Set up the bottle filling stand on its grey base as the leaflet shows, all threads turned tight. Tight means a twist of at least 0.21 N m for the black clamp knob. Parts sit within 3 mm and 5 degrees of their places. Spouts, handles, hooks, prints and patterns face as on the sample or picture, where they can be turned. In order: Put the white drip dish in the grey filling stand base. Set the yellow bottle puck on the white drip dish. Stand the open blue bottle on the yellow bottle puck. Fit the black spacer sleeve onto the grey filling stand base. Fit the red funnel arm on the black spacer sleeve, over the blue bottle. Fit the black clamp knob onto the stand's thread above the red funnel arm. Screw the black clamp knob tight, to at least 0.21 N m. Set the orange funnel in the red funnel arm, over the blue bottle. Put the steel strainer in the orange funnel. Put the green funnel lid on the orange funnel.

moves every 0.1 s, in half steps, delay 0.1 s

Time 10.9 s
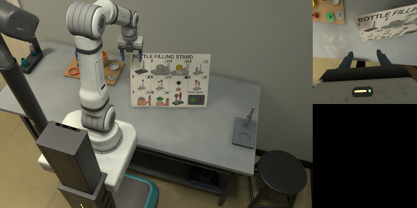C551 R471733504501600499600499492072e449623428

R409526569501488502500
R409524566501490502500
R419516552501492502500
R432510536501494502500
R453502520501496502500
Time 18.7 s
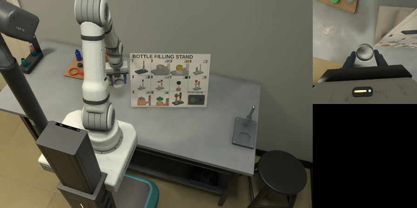C551 R456768497499600500599501513056e449630451

R614506457501504497500
R614506457501504497500
R613506460499506498500
R613508460
R615508459499504498500
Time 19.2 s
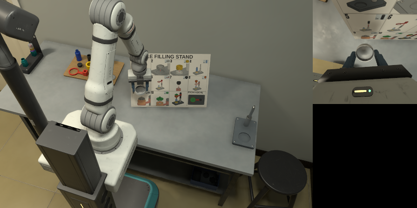C551 R484770487499600500600501508056e462630448

R614506457501504497500
R615506459499504498500
R613506460499504498500
R613506460499504498500
R615506459499506498500
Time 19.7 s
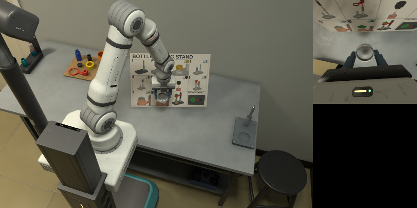C551 R513772476499600500600501505056e477633445

R615508459
R615508459499504498500
R613506460501504497500
R613506460501504497500
R613506460499504498500
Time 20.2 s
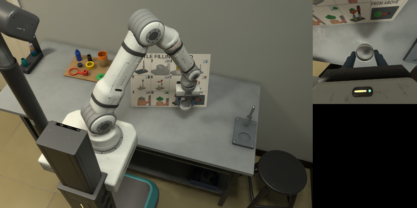C551 R541774466500600500600500501056e493638441

R613508460500504500500
R613506460500504500500
R612506458499504498500
R612506458499504498500
R610508460499504498500
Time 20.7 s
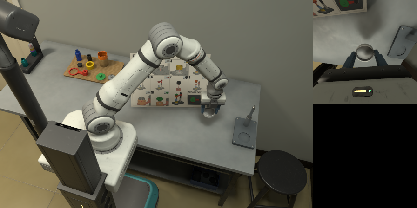C551 R570775455500600500600500498056e508648436

R612508458502504499500
R612506458502504499500
R610506460499506498500
R611506461499504498500
R609512461499504498500
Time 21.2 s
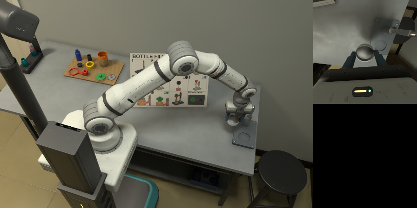C551 R598777445499600500600501494056e523662430

R599526465
R584546470502504499500
R555568482
R529582490
R509568496499500498500
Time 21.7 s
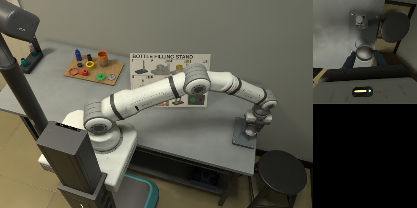C551 R618788437499600501600501491056e537684426

R502544499
R500522500
R498512501
hold
hold
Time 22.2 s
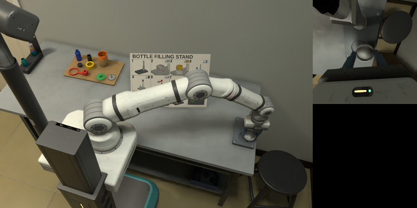C551 R619797437500600500600500491056e540692426

hold
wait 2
R491502504
R480504506
R477510508
R483514507
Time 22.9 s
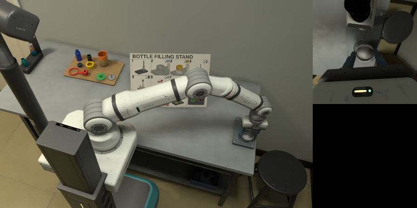C551 R617798438500600500600500491056e539690427

R489520505
R496520501
hold
R500504500
hold
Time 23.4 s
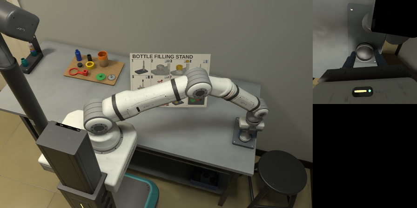C551 R615802439500600500600500491056e539691427

R500500500
hold
R500504500
R500506500
R500510500
R500510500
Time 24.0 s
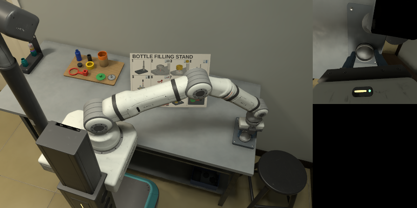C551 R615803439500600500600500491056e539691427

R500510500
R500510500
R500510500
R500510500
hold
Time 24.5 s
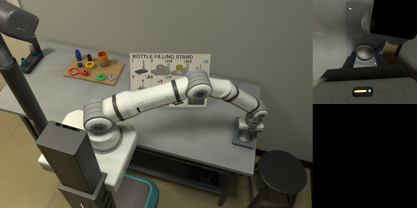C551 R615805439500600500600500491056e540693428

R500500500
hold
hold
hold
hold
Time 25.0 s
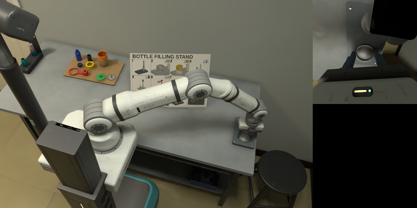C551 R615805439500600500600500491056e540693428

hold
R500500500500500500511
hold
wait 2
R499494498
R499478498
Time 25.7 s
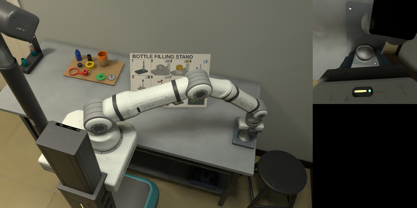C551 R615805439500600500600500491067e540693428

R500458500
R500440500
R500428500
R500420500
R492418503500500500496
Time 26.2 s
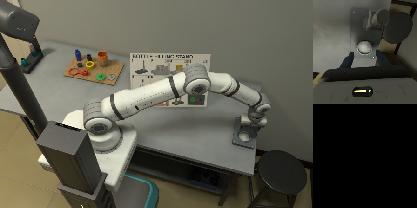C551 R615792439500600500600500491067e537685427

R476428511500502500500
R453442520
R427460532
R408472538500502500500
R396476543
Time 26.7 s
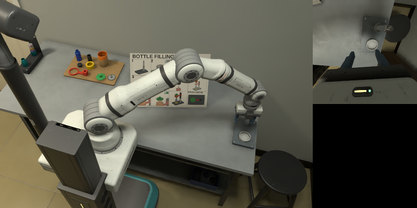C551 R604777444501600500600499490063e528669428

R396476543499504503500
R396476543
R395478544
R395478544500502500500
R395478544
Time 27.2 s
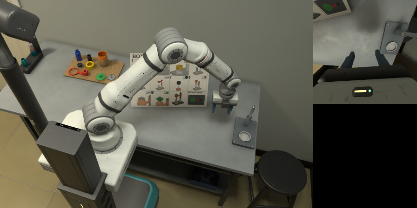C551 R577771455500600500599500488063e513651434

R396478543501502502500
R396476543501502502500
R395476544
R396476546500502500500
R396478546499504503500
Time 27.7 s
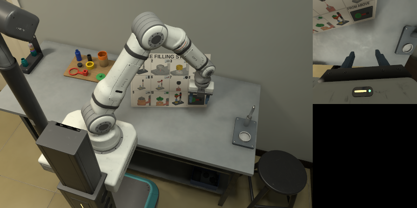C551 R550765466501600500599499486063e496639437

R395478544
R395478544501502502500
R396476543500502500500
R404478540
R418482536501502502500
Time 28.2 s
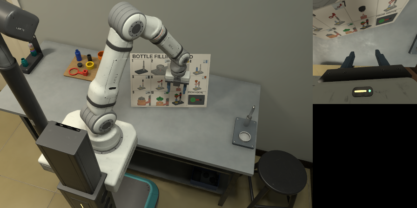C551 R524759477501600500599499484063e478631439

R440488526
R462492516
R483496507
R495498503
hold
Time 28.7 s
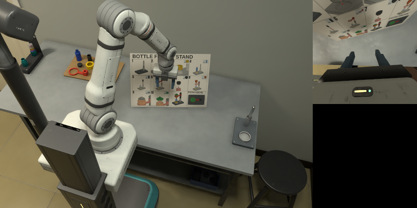C551 R513757482500600500599500483063e470628438

hold
R483500504
R462500511500502500500
R434498520
R416498525500502500500
R401500528500502500500
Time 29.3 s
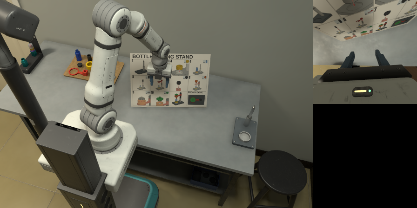C551 R504757485500600500598500482063e466628438

R392500529
R391500532499502503500
R393500534499504503500
R393504538
R394504543
